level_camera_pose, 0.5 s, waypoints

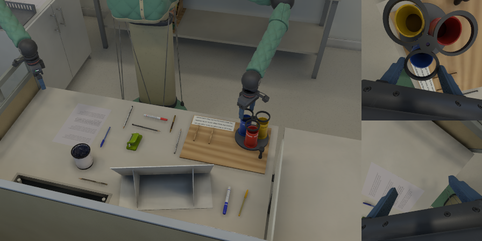R -769 1298 1541, 0 100 0, -48 0 88, 110. L 284 1360 1339, -1 100 0, -71 0 -70, 70. Base. Camera 1519, -2 72 69, 100 3 0
R308825635500600500452500588110 L571840585499600500429500430070 B500500500

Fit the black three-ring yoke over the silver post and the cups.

L572841584500600500429500430060
